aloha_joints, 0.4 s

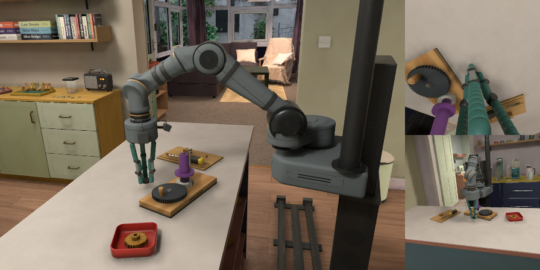R joints -66 46 44 77 -19 70 -99, 538 294 40, 0 0 -100, 99 17 0, 23. Torso joints 703. Base. Camera -56 1077 520, 42 -85 -33, -90 -43 -2
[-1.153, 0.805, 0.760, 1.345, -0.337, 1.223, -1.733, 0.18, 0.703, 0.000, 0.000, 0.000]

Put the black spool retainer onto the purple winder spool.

[-1.139, 0.779, 0.524, 1.412, -0.416, 1.435, -1.753, 0.00, 0.703, 0.000, 0.000, 0.000]
